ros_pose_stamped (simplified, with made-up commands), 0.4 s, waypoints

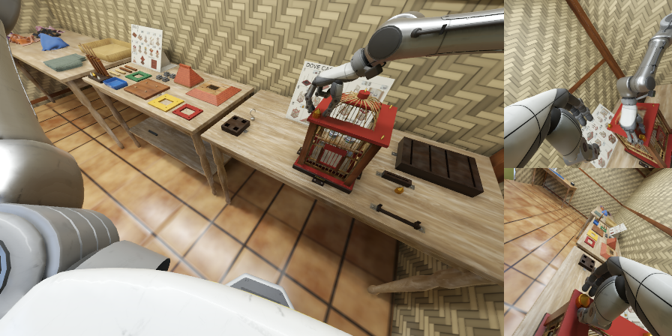R 666 -28 286, 1 -1 -100, 37 93 0, 30, tips 15 28 134, 25 74 135, 7 74 136, -11 43 71. L 634 150 581, 22 -26 -94, -60 72 -34, 42, tips 14 -22 134, 25 -80 135, 7 -80 135, -11 -80 131. Base. Camera 129 25 585, 61 20 -77, 31 -95 0
right_pose: {position: {x: 0.6657, y: -0.0281, z: 0.2860}, orientation: {x: 0.186, y: 0.983, z: -0.002, w: 0.008}}
right_gripper: {position: 0.0299}
right_thumb: {thumb_x: 0.0148, thumb_y: 0.0276, thumb_z: 0.1344}
right_index: {index_x: 0.0253, index_y: 0.0737, index_z: 0.1351}
right_middle: {middle_x: 0.0065, middle_y: 0.0737, middle_z: 0.1356}
right_ring: {ring_x: -0.0106, ring_y: 0.0434, ring_z: 0.0711}
left_pose: {position: {x: 0.6342, y: 0.1495, z: 0.5810}, orientation: {x: -0.337, y: 0.926, z: -0.162, w: 0.060}}
left_gripper: {position: 0.0419}
left_thumb: {thumb_x: 0.0139, thumb_y: -0.0219, thumb_z: 0.1338}
left_index: {index_x: 0.0253, index_y: -0.0802, index_z: 0.1353}
left_middle: {middle_x: 0.0065, middle_y: -0.0797, middle_z: 0.1354}
left_ring: {ring_x: -0.0110, ring_y: -0.0802, ring_z: 0.1313}
base: {forward: 0.0000, left: 0.0000, turn_left: 0.000}

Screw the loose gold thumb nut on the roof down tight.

right_pose: {position: {x: 0.6660, y: -0.0282, z: 0.2825}, orientation: {x: -0.192, y: 0.981, z: 0.000, w: 0.000}}
right_gripper: {position: 0.0301}
right_thumb: {thumb_x: 0.0145, thumb_y: 0.0278, thumb_z: 0.1343}
right_index: {index_x: 0.0254, index_y: 0.0746, index_z: 0.1350}
right_middle: {middle_x: 0.0066, middle_y: 0.0739, middle_z: 0.1357}
right_ring: {ring_x: -0.0106, ring_y: 0.0435, ring_z: 0.0708}
left_pose: {position: {x: 0.6345, y: 0.1495, z: 0.5809}, orientation: {x: -0.337, y: 0.926, z: -0.163, w: 0.060}}
left_thumb: {thumb_x: 0.0134, thumb_y: -0.0218, thumb_z: 0.1338}
left_ring: {ring_x: -0.0111, ring_y: -0.0808, ring_z: 0.1313}
base: {forward: 0.0000, left: -0.0001, turn_left: 0.000}
